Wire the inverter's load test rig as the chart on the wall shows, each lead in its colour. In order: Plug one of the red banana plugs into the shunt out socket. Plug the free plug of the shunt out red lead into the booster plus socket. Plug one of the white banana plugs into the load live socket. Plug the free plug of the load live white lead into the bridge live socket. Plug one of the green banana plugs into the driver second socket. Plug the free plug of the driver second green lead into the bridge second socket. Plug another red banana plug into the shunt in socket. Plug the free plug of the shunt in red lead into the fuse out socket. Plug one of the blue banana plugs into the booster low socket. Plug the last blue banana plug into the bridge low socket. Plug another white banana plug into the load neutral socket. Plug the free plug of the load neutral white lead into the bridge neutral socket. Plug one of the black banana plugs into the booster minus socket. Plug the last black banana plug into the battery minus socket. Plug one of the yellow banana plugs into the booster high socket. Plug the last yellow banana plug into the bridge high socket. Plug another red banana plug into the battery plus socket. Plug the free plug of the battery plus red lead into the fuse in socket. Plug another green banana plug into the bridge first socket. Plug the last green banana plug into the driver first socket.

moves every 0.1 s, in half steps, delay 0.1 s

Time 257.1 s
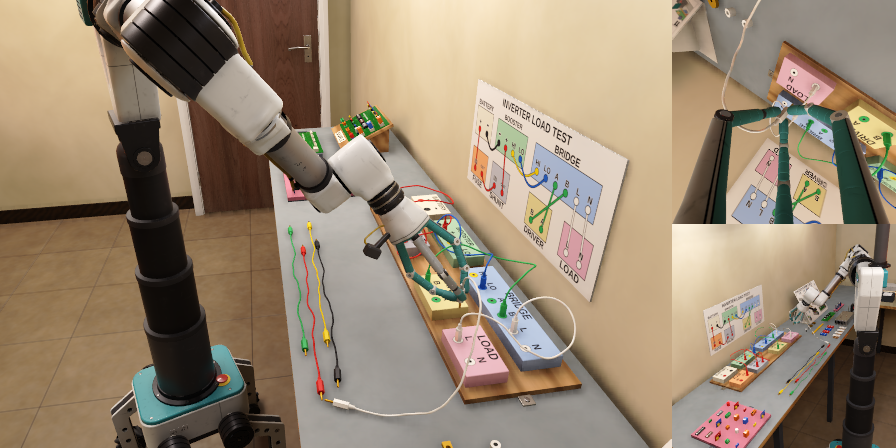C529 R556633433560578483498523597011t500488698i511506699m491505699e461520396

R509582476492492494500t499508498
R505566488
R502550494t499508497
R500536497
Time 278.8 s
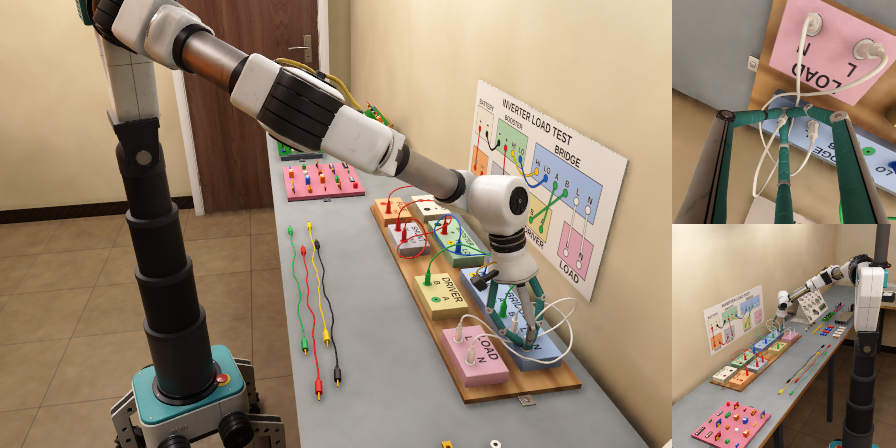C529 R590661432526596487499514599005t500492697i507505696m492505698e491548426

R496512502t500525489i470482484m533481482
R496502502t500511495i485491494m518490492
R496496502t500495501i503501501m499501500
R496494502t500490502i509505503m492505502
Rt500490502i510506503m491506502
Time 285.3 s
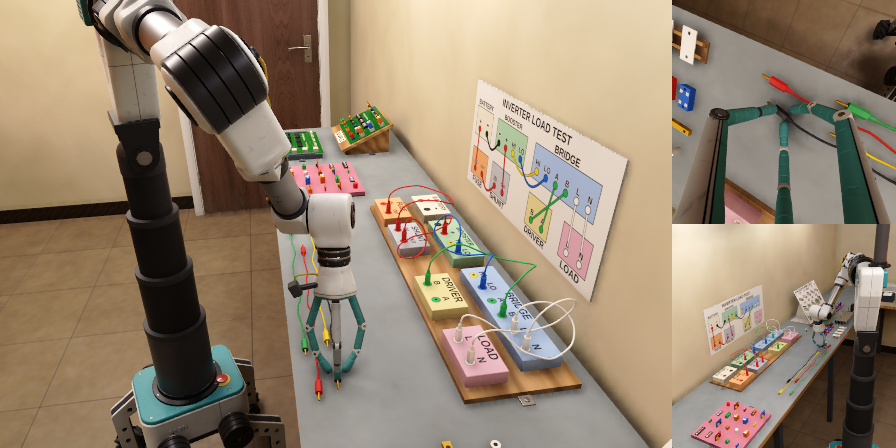C529 R502671426501595469496531595022t500482699i515508699m485509699e468531400

Rt500500501
hold
Ri501501500
Rt500497501
R497504500497500500500t500498501i498499500m502499500
R497506500487500500500i496498500m504498500
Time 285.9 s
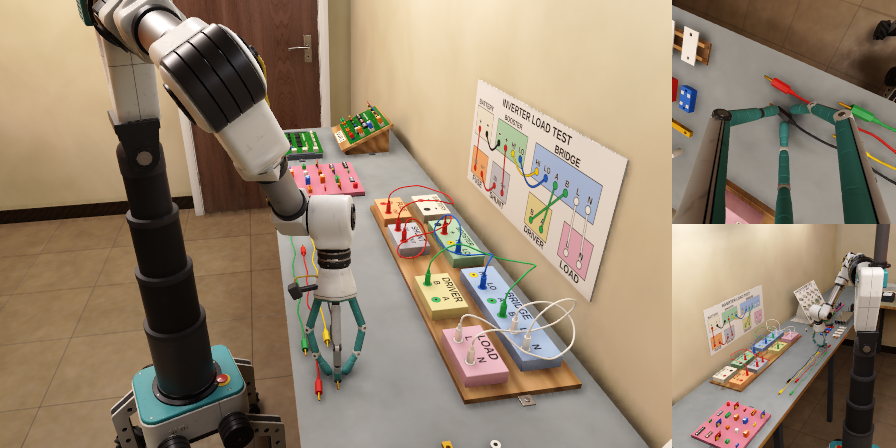C529 R502671425501595469497531595021t500485699i515509699m485509699e467531400

R497510500474500499500
R498510499464500499500i496498500m504498500e540552536
R497512497463500498500i496498500m503498500e544556542
R498510496470500498500t500499500i500501500m499501500
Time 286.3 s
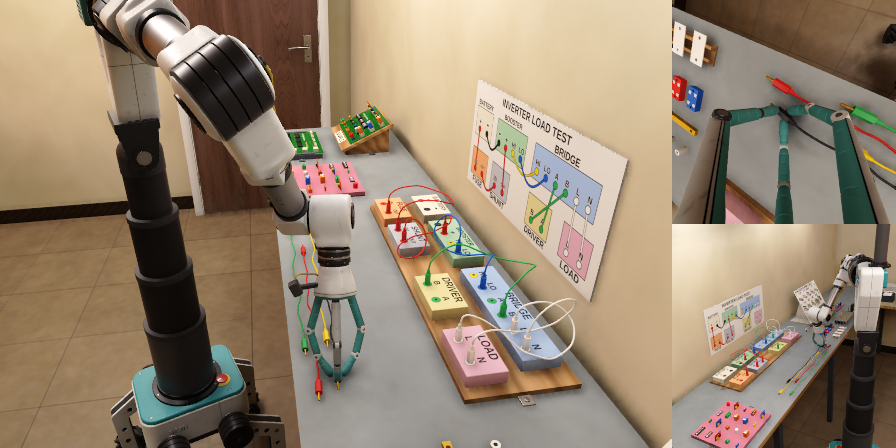C529 R502671425501592460496540592015t500484699i511506699m488506699e470535403

Rt500509497i492497498m507497498
Rt500511496i491498497m509498497
Rt500511497i489497497m510496497
R498498496t500510497i488496496m511495496
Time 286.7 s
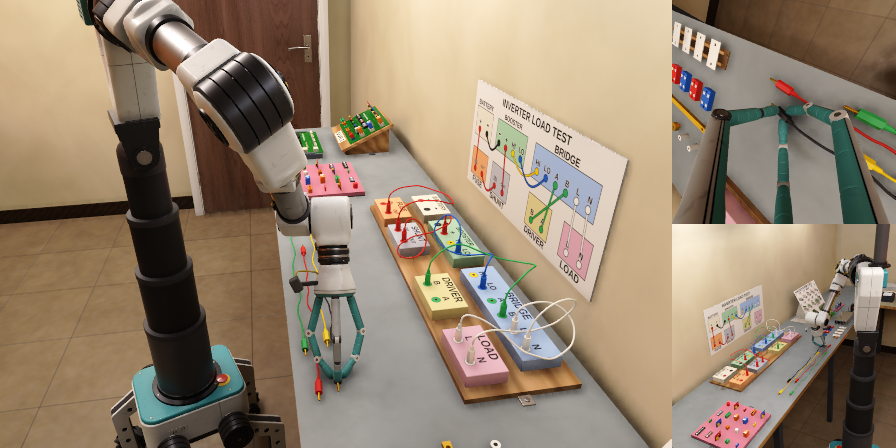C529 R502672424502586449497551586012t500485698i510504698m490504698e475540407

R497492497t500510497i487495495m513494496
R497484497t500511497i485493495m514493495
R498472499t500511497i484492494m516492494
R497460500t500510497i483491493m518491493
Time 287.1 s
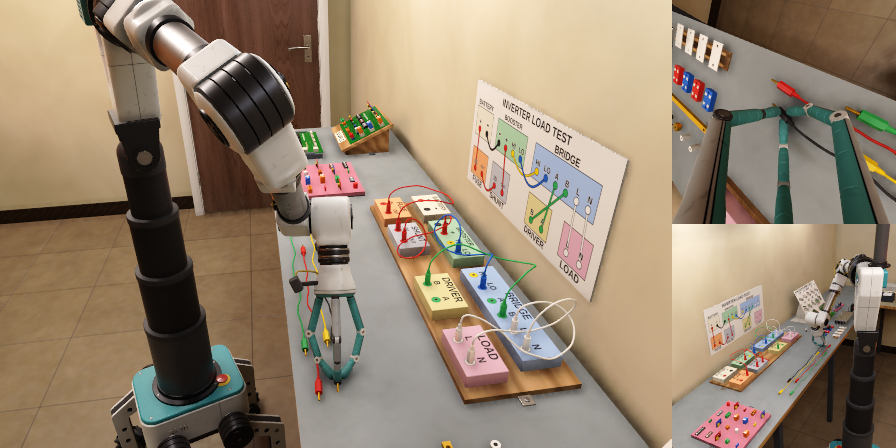C529 R502671423502586448497552586010t500488698i509505698m490505698e474540406

R497452503t500510497i481490492m520490492
R496462502t500511496i479490491m521490491
R497474500t500512495i478489490m522490490
Rt500513495i477489489m523489490
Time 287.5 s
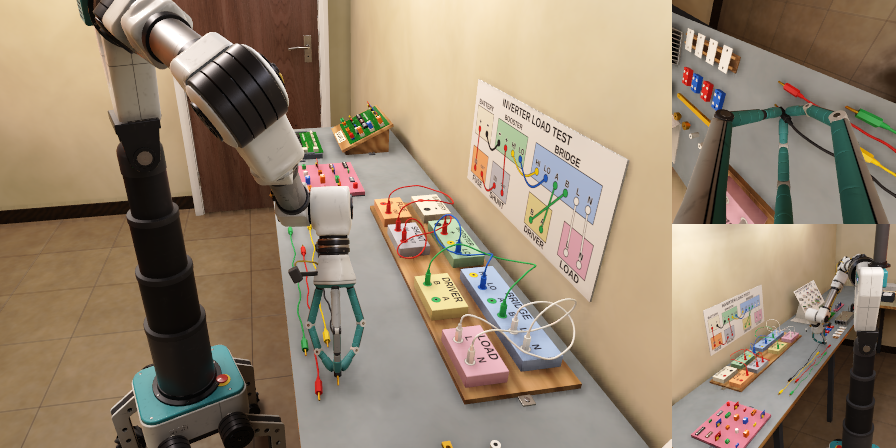C529 R502666423502586449497552586008t500489698i509504698m490504698e473536404

R499494502t500513495i475489489m524489489
hold
hold
hold
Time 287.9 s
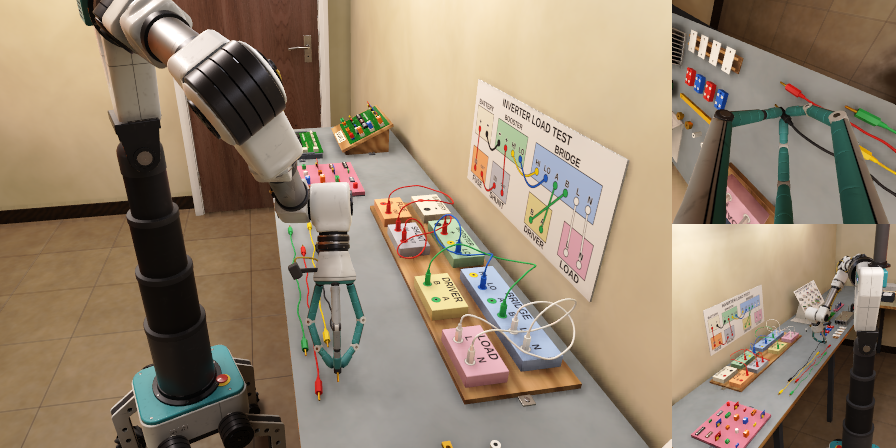C529 R502664423502586449497552586007t500490697i509504698m491505698e472535404

hold
Ri475489488m525489488
R497500500
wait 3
Rt500512496i474490488m526490489
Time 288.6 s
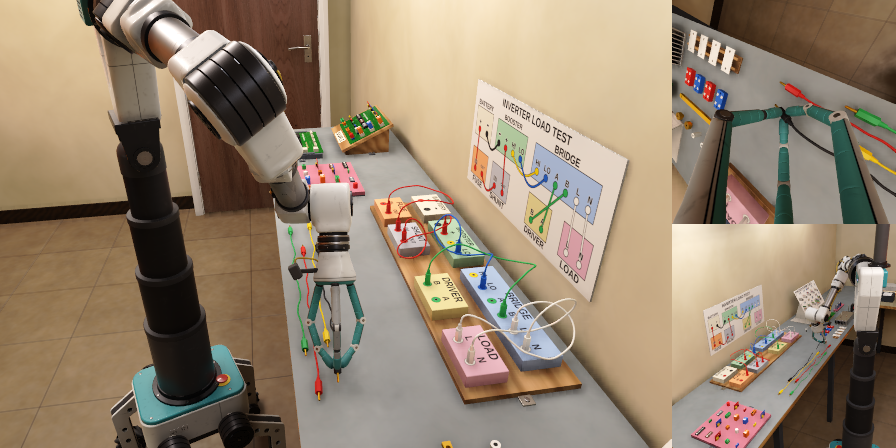C529 R502664423502586448497552586007t500490697i509505698m491505698e472536404

hold
R497492503t500510496i476492489m523492490
R501472508t500508498i479493492m520493492
R506442515501500498500t500506498i481494492m519494493
R511404525503502497500t500505499i482495493m517495494
R515374536505506497500t500504499i483496493m516496494
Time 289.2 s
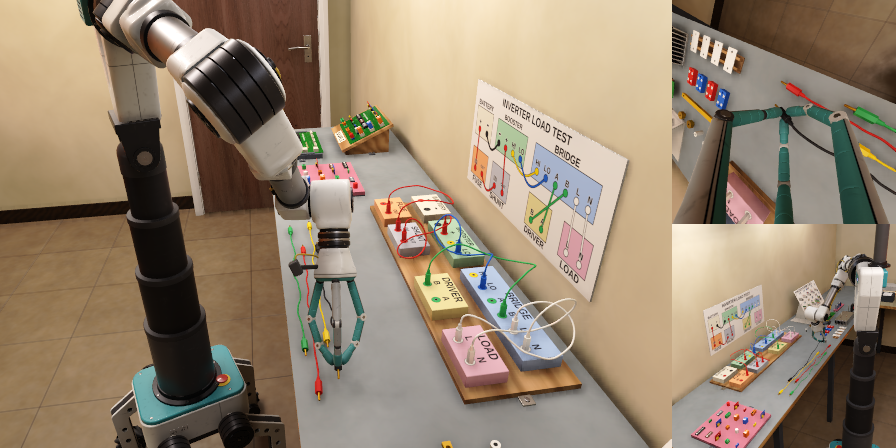C529 R502661424502586449497551586008t500490697i509505698m491505698e472534403

R525358555508512494500t500503499i484496494
R535358576511516491500t500503499m515496494
R549380603515522489500i485496494
R561404624517524486500t500502499
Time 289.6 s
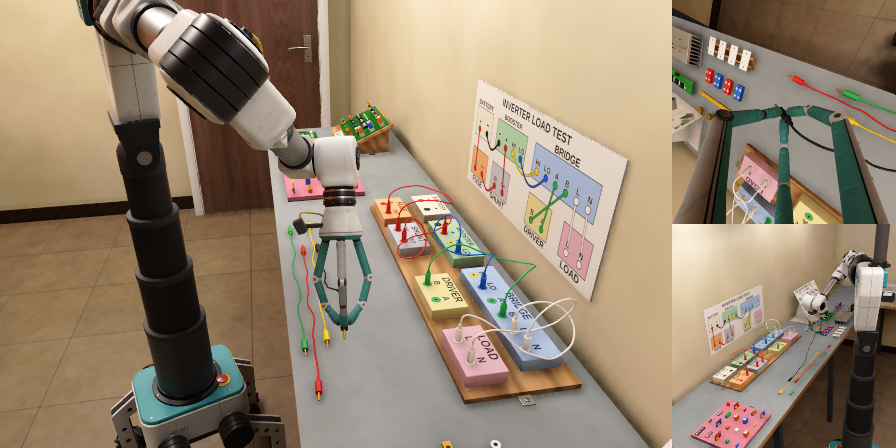C529 R505645430502587451501549587009t500490698i509505698m490506698e468527400

R568432640518528484500
R574452648520528483500t500502500
R576464652523530482500e575532563
R577470655524532481500t500502500
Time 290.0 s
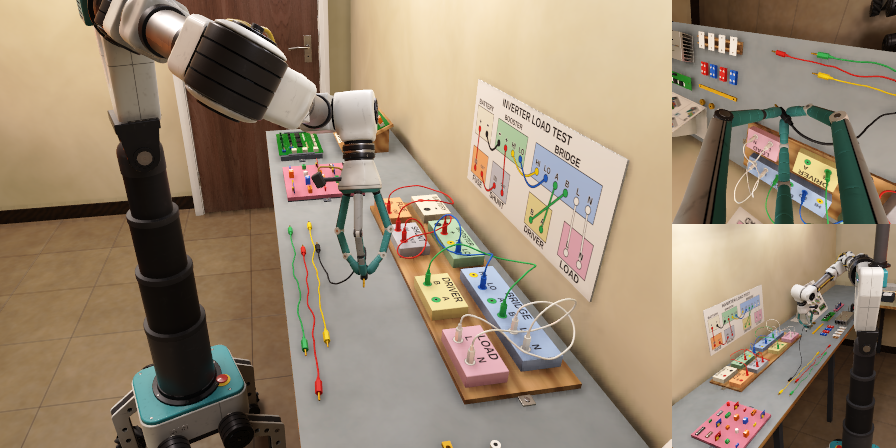C529 R516630452503592460518539590009t500489698i509505698m490506698e475530405

R577474655525534479500
R574478655526536478500
R574482655529538475500
R574486655532540474500
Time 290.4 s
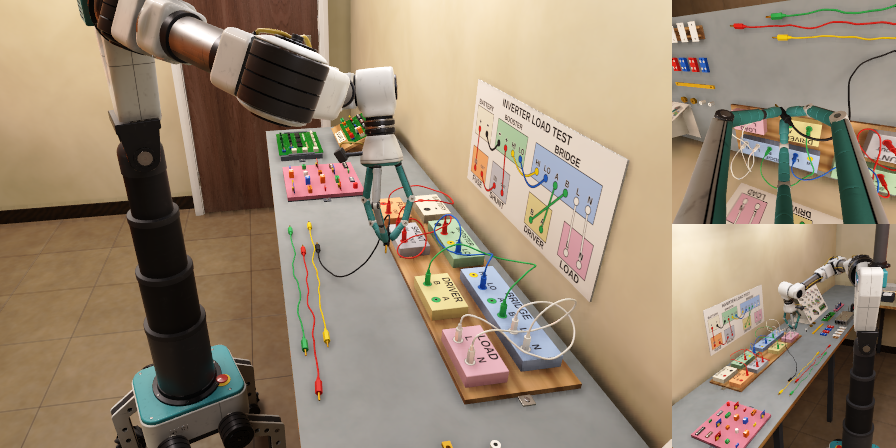C529 R529626476507595471538524589009t500489698i509505698m490506698e487535416

R574490655533542473500m516497494
R574492655534544471500
R572494654536548470500e542532577
R572494654538550470500
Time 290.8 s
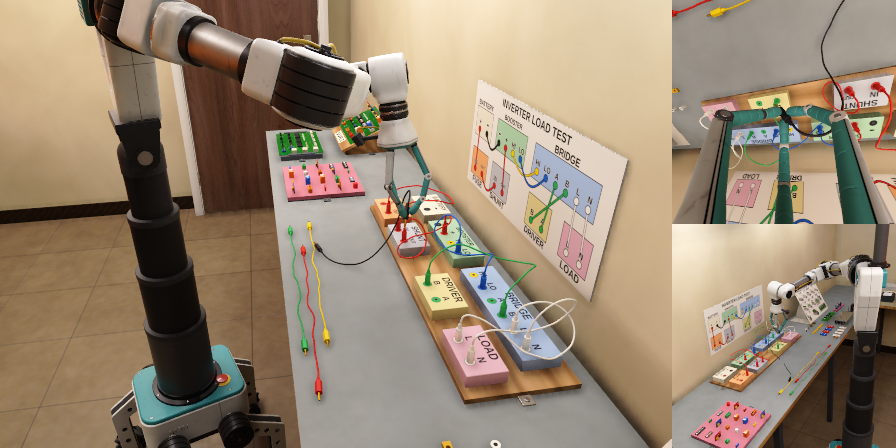C529 R542625501515598485559503581009t500489698i509505698m491506698e496541429

R571494653541552466500i484497494
R568496650542554465500t500501499
R564500645542554465500t500501500
R561508639542554465500m515497495
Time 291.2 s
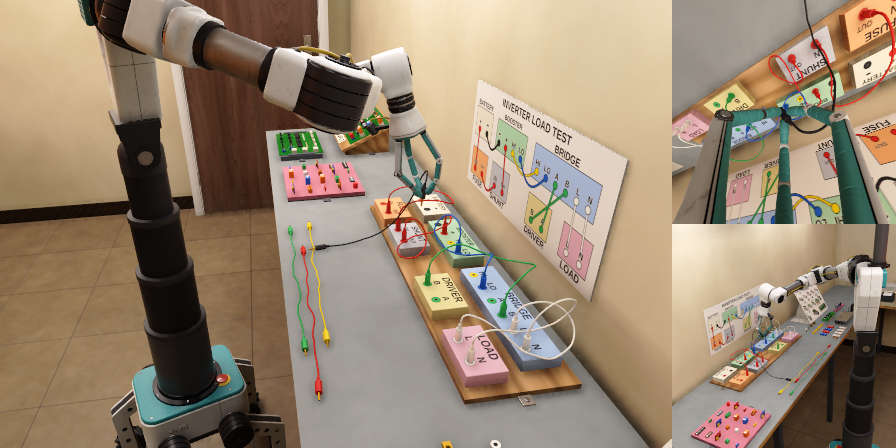C529 R554624525529596498577478560009t500489698i509505698m491506698e501547442

R556538630541552466500
R550570618537550468500e495582587
R535598589530540473500t500508497i487493495m512492495e485582574
R521610559522530480500e478576555
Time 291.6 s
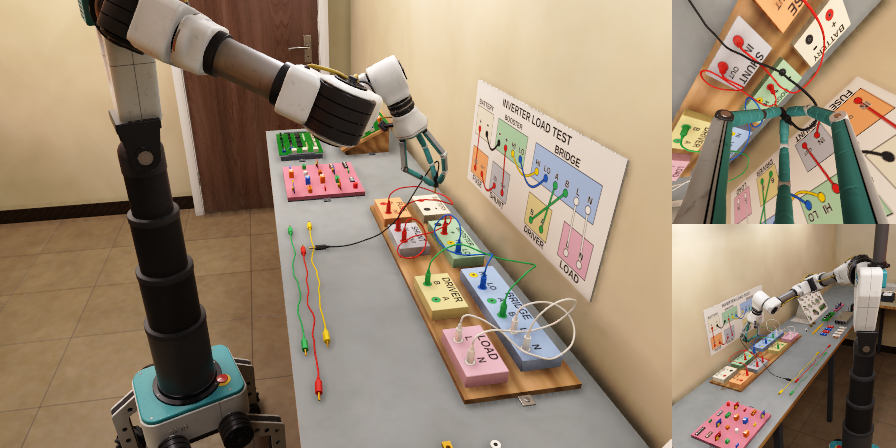C529 R565628547546588507584454529009t500489698i509505698m491506698e503557456

R508604530514518486500i487493495e476562535
R501590514
R502568507
R501552506
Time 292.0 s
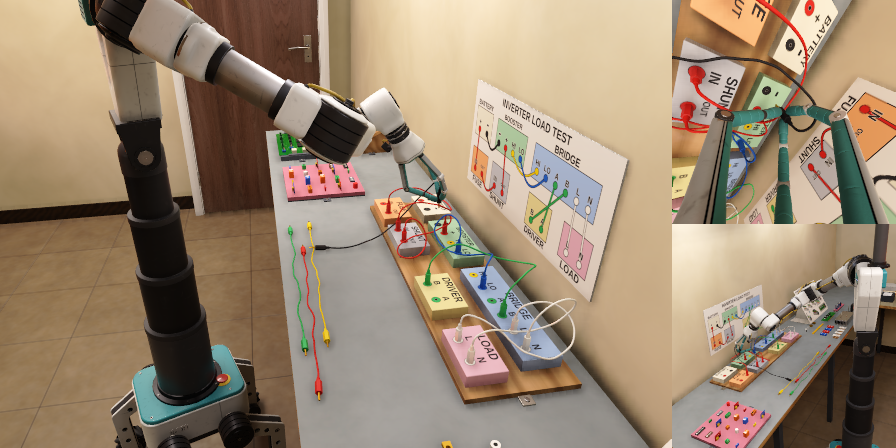C529 R569643554554584508583445513008t500490698i509504698m490505698e500568464

R500538503501500498500
R497526503
R496514502
R496506502
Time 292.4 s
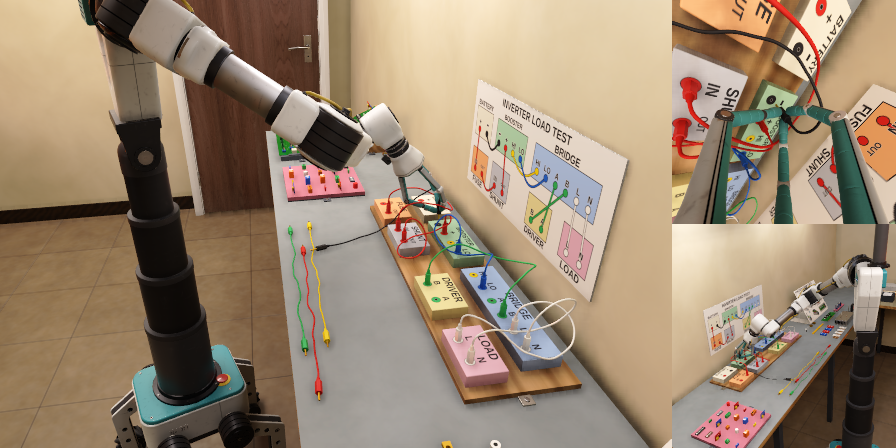C529 R570652555555583509582444512008t500490698i509504698m490505698e498571466

hold
hold
hold
hold
hold
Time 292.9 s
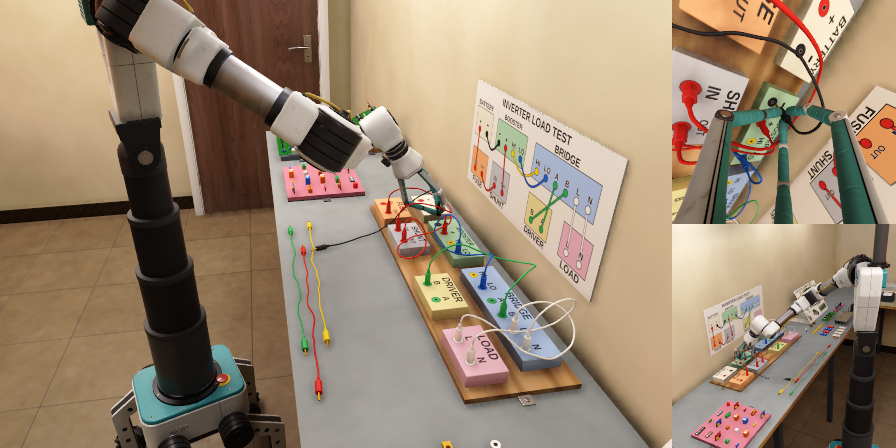C529 R570653555556583509582444512008t500490698i509504698m490505698e498572466

hold
R497500500497498503500
R498504499498498506500
R500508500496498507500
R500508500496498507500
R503508500
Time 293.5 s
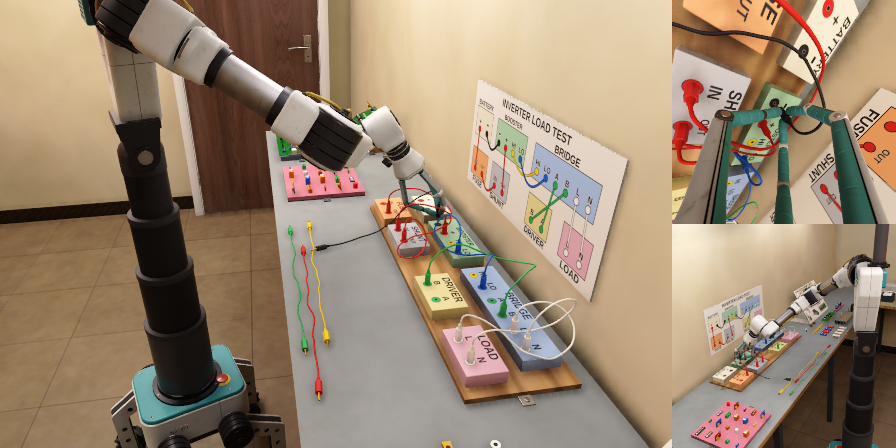C529 R570654555553584508583446513008t500490698i509504698m490505698e498572466

R503508500
R500508500
R500506500500500503500
R500502500498500514500
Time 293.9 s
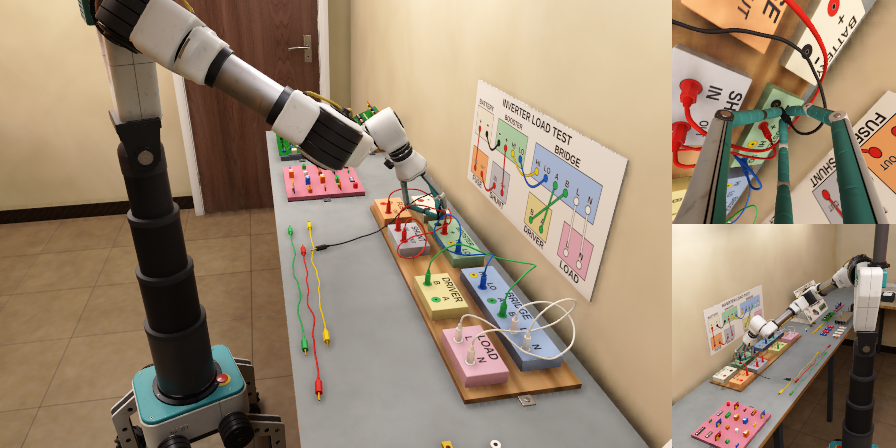C529 R570656555552585508584448514008t500490698i509504698m490505698e498572468

R504498501497500529500
R509496502494500542500e528462544
R509494505493500546500
R505494504493500536500
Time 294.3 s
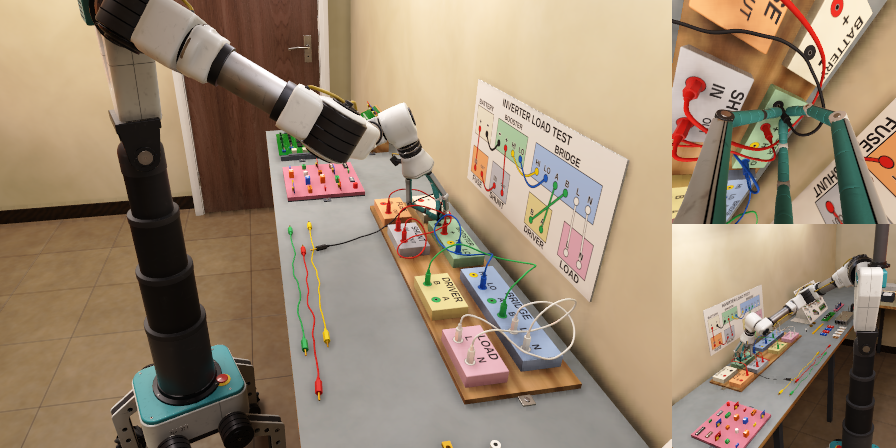C529 R570657555539592506591461515008t500490698i509505698m490504698e500569470

hold
hold
hold
hold
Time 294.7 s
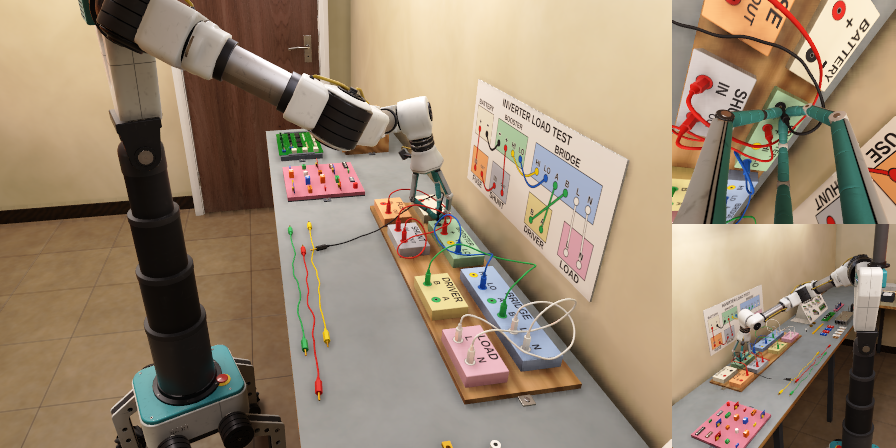C529 R570657555527596504595473516008t500490697i509504698m490504698e503565476

hold
R496500502t500514495i478488490m523489490
Rt500524489i465481481m535481481
R494506501t500527488i462479479m538480479
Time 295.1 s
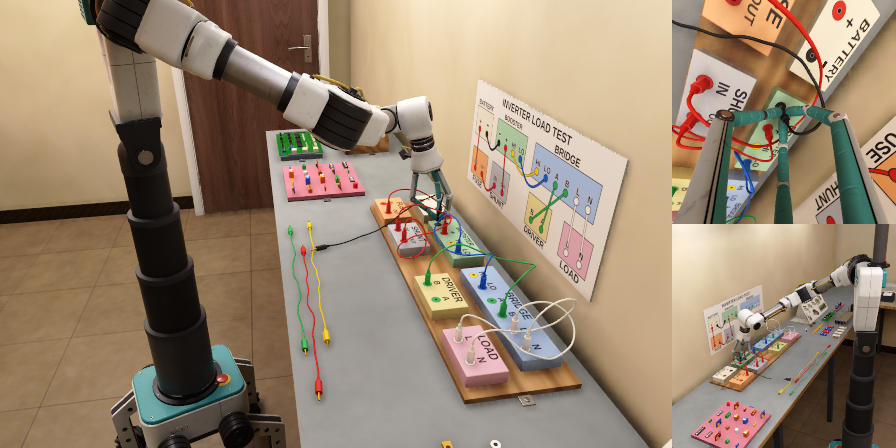C529 R570657555527596504595473516006t500491697i509504698m490504698e503565476

R494512501t500526488i462479478
R496522502
R497528500
R497530500m538479479
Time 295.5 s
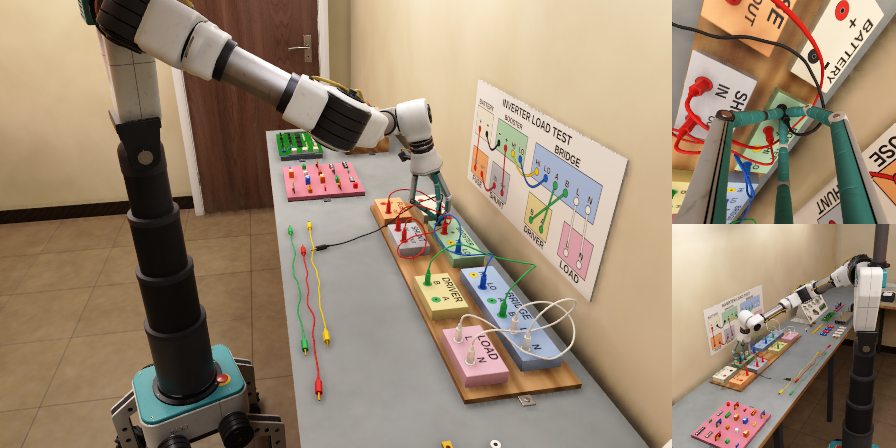C529 R570658555527596504595473516005t500493696i508505698m491504698e503566477

R496530499
R497526500
hold
R497522500
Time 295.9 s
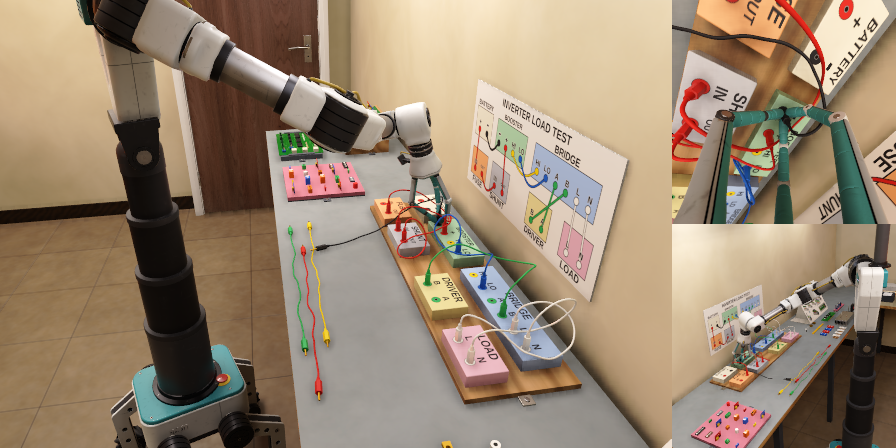C529 R570660555528596504595472515005t500493696i507505698m490505698e502567478

hold
hold
R498512499t500521491i467480482m535481482
R498504499t500508497i483489492m519490492
R498498499t500493503i502500500m500501500
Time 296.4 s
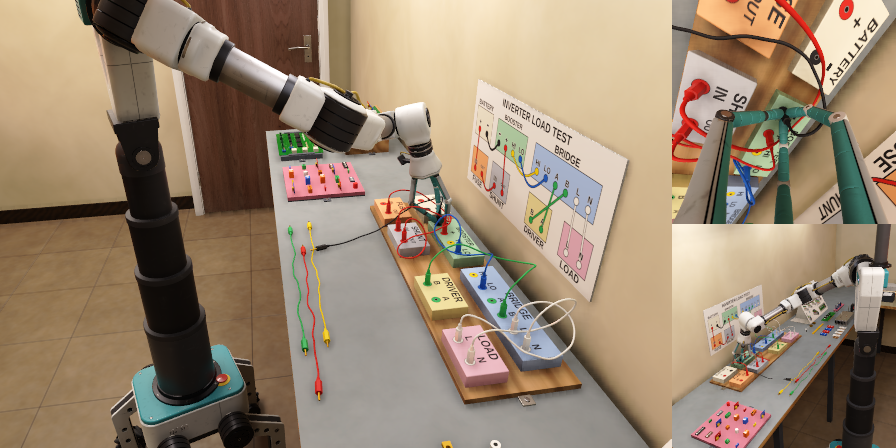C529 R570660555528596504595472516005t500493696i507506698m490505698e502567478

R496496499t500488504i509504502m493505502
R496496499t500487504i510505502m492506502
Rt500492502i510505502
Ri504502500m498502500
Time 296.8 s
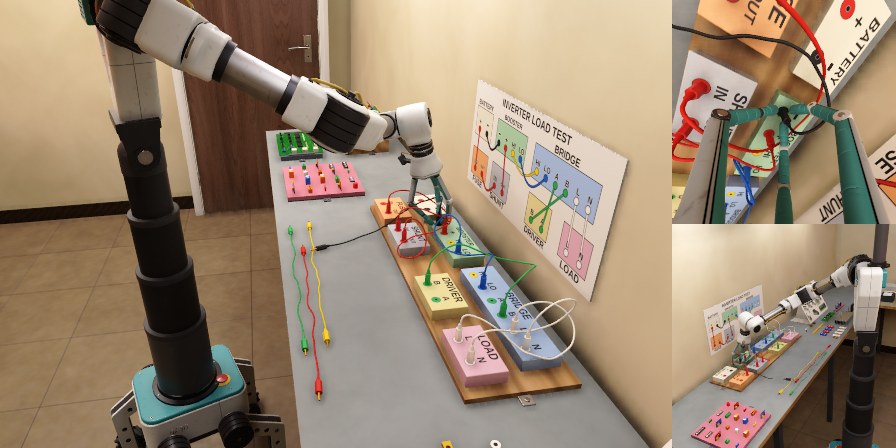C529 R570660555527596504595473516024t500482700i516509700m484509700e502567477

Rm500500499
Rt500500499m501499500
Rt500501499
R497494500
R497482500t500501500i500500501
R497466500
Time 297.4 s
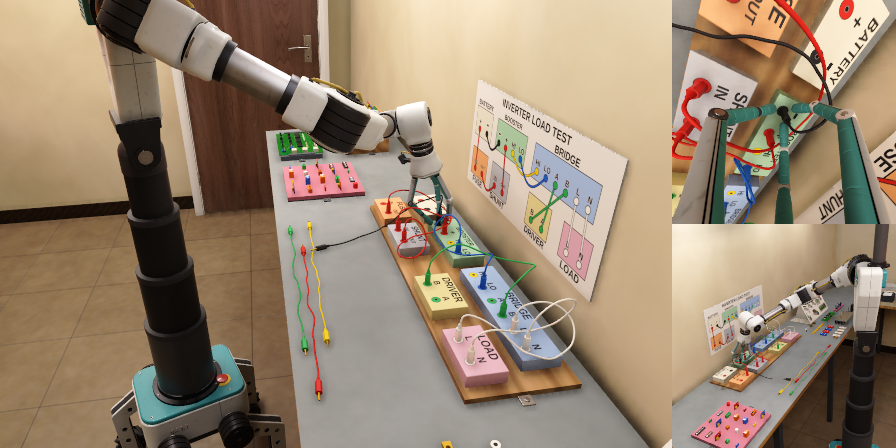C529 R570660555527596504595473516027t500480699i518510699m483510700e502567477

R499444502i499500500
R499428502e514468483
R497422503e516466484
R497424500e516466484
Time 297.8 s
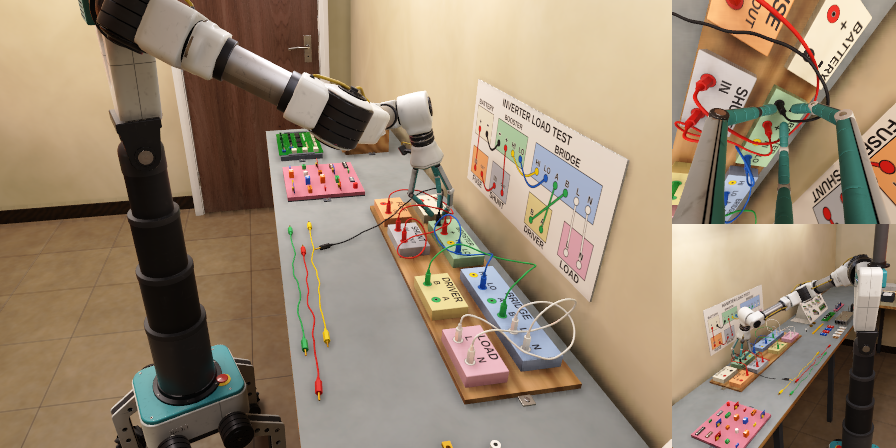C529 R570654555527596504595473516025t500481699i516509700m483510700e503565475

R497436500
R497448500
R497466500
R497480500
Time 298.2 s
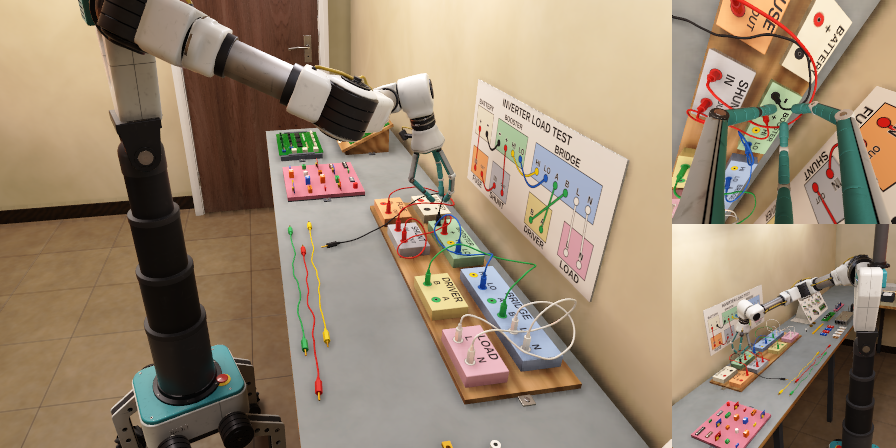C529 R570643555527596504595473516026t500481699i517510699m483509700e505560473

hold
hold
hold
hold
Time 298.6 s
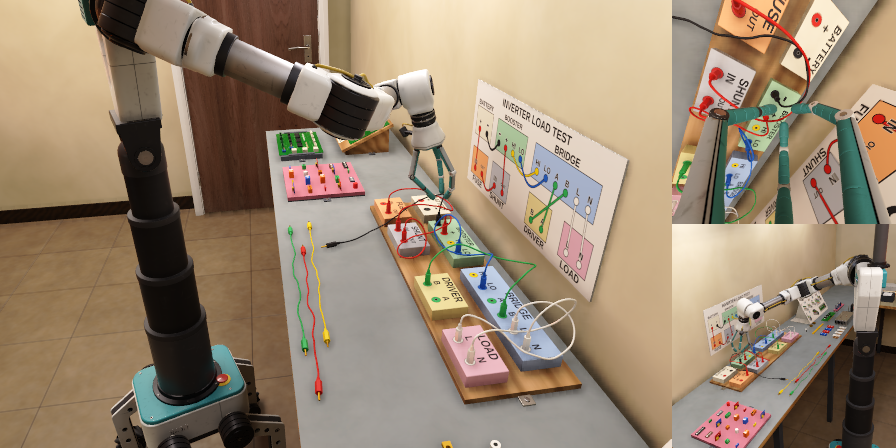C529 R570641555527596504595473516026t500481699i517510699m483509700e506559473

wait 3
R493476499
R486454498
R464424496500500503500
R440410491498498506500
R405416486495492519500e508464462
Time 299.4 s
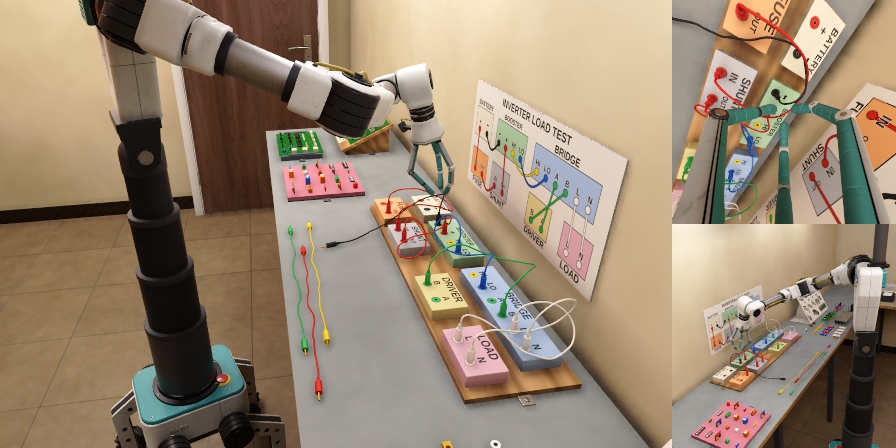C529 R569638555527596504595473516026t500481699i517510699m483509700e506558471

R378436481490486531500e507466470
R356462479488482539500
R346484478487480544500
R343508479487480544500
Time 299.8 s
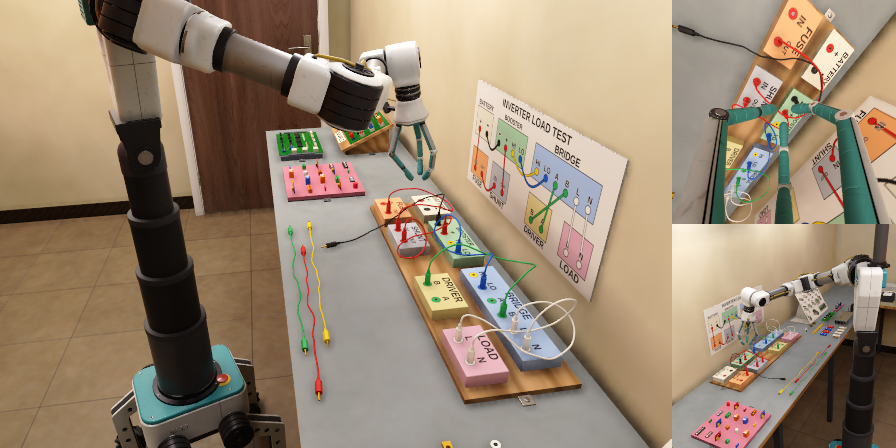C529 R555626553517598503596482520026t500481699i517510699m483509700e507553465

R346532478487480541500
R359562482488482539500
R374590483489484535500e485540503
R391614487490486531500
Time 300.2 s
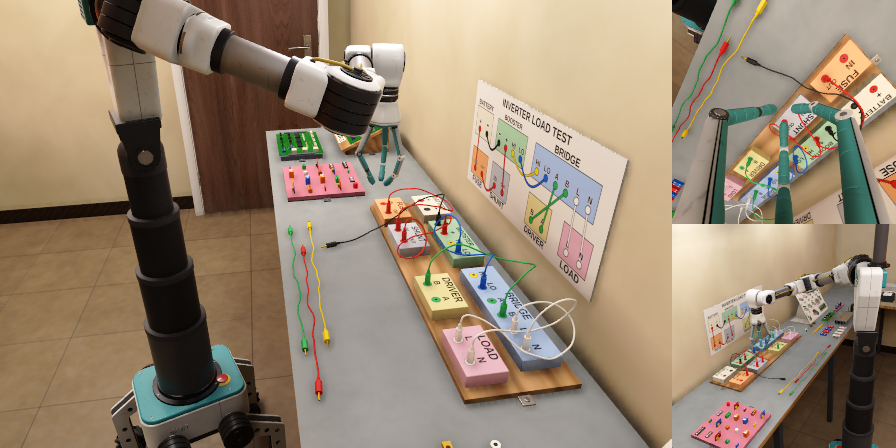C529 R530628549496600497595505531026t500481699i517510699m483509700e506555463

R404626487493488528500
R418620489494490523500
R428606489495492519500
R438584493497494513500
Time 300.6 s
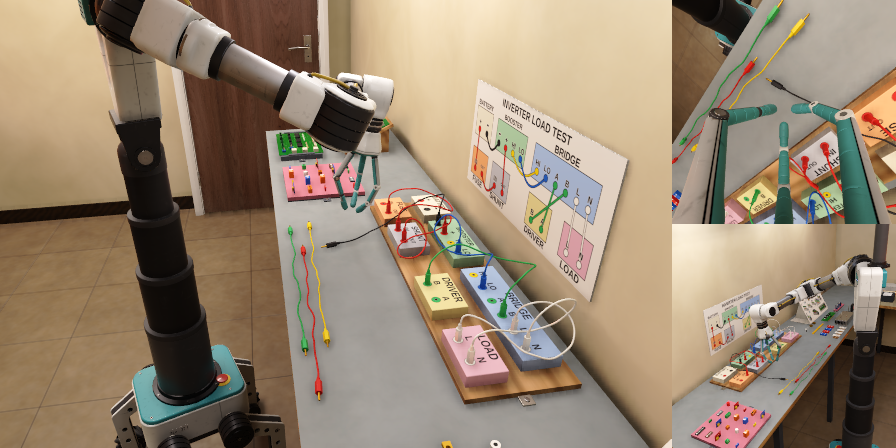C529 R510647546478597490589524538026t500481699i517510699m483509700e503563465

R448568493498496509500
R458550494
R467538496
R476528498
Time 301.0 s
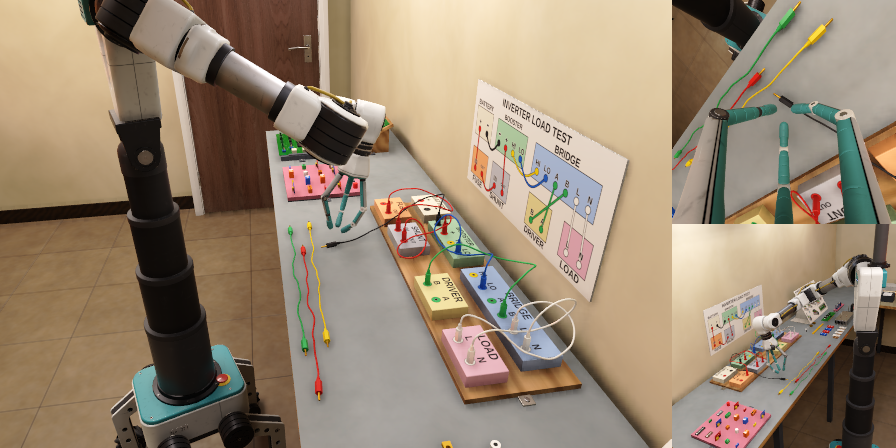C529 R502660545472595488587530540026t500481699i517510699m483509700e500569467

R480520499
R487512500
hold
hold
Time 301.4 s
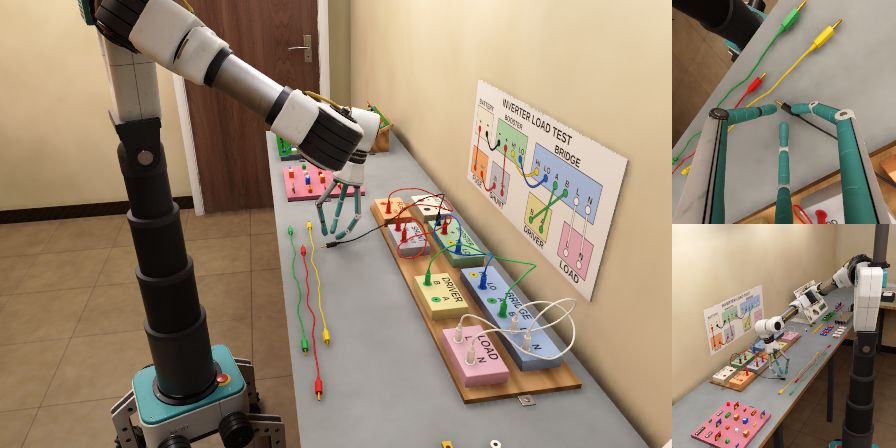C529 R499664544472595488587530540026t500481699i517510699m483509700e498571466

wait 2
Rt500502500i497498499m504498499
Rt500510497i487492496m513492495
Rt500503499i496497499m505497498
Rt500498501i502501501m497502501
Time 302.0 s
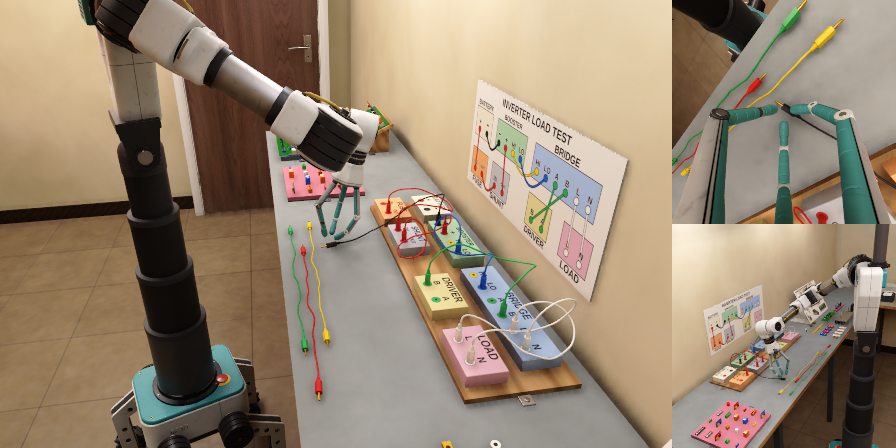C529 R498664544472595488587530540017t500484699i513508698m488507698e498572466

Rt500495502
hold
hold
R502508504
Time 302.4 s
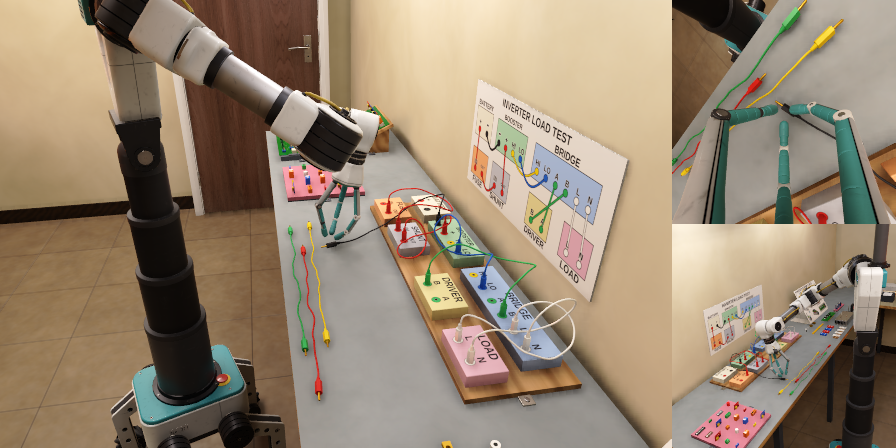C529 R498664544472595488587530540021t500483699i514508699m485509699e498572466

R506518505497500500500
R506526508
R506528508
R503526505
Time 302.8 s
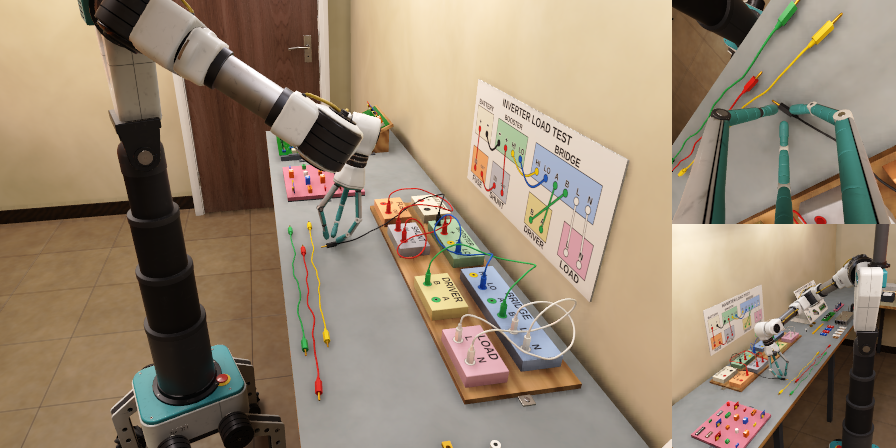C529 R499667545472595487587531539021t500483699i515508699m485509699e498572468

R500522503
R499516502e501500506
R497512500
R491508498
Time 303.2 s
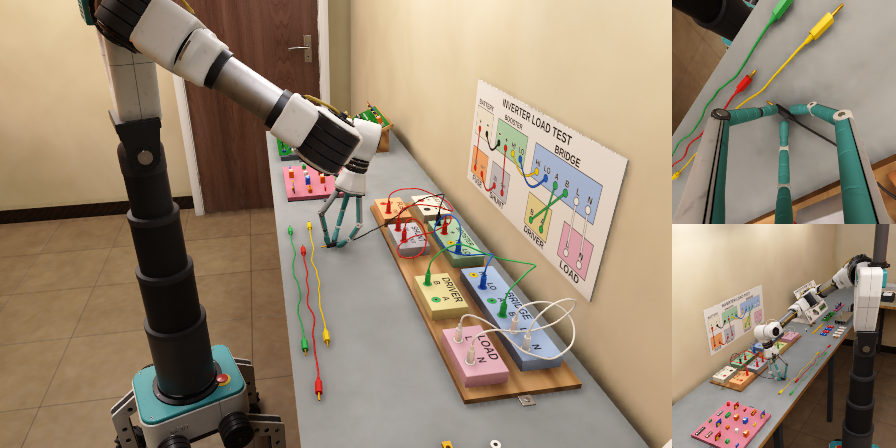C529 R500670545472595487586531539022t500482699i515508699m485509699e497574470

R484506494
R482506493
hold
hold
